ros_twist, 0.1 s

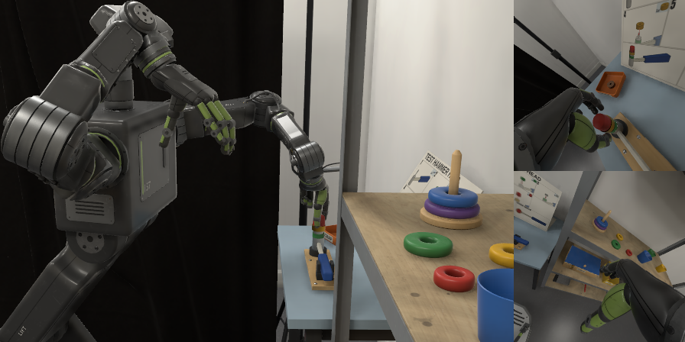R 270 -221 424, 0 0 -100, 100 -1 0, 96, tips 15 -12 123, 21 106 124, 4 106 125, -13 107 122, -28 104 102. L 427 335 112, 1 0 -100, -3 -100 0, 46, tips 15 -16 124, 24 -77 126, 6 -77 125, -10 -40 66, -21 -40 59. Base. Camera 591 -1173 636, -21 94 -25, 98 22 1

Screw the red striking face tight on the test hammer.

right_twist: {linear: {x: 0.000, y: 0.000, z: 0.000}, angular: {x: 0.00, y: 0.00, z: 0.00}}
right_gripper: {position: 0.096}
right_thumb: {thumb_x: 0.000, thumb_y: 0.000, thumb_z: 0.000}
right_index: {index_x: 0.000, index_y: 0.000, index_z: 0.000}
right_middle: {middle_x: 0.000, middle_y: 0.000, middle_z: 0.000}
right_ring: {ring_x: 0.000, ring_y: 0.000, ring_z: 0.000}
right_little: {little_x: 0.000, little_y: 0.000, little_z: 0.000}
left_twist: {linear: {x: 0.001, y: 0.009, z: 0.005}, angular: {x: 0.10, y: 0.01, z: 2.11}}
left_gripper: {position: 0.047}
left_thumb: {thumb_x: 0.000, thumb_y: 0.000, thumb_z: 0.000}
left_index: {index_x: 0.000, index_y: 0.000, index_z: 0.000}
left_middle: {middle_x: 0.000, middle_y: 0.000, middle_z: 0.000}
left_ring: {ring_x: 0.000, ring_y: 0.000, ring_z: 0.000}
left_little: {little_x: 0.000, little_y: 0.000, little_z: 0.000}
cmd_vel: {linear: {x: 0.000, y: 0.000}, angular: {z: 0.00}}
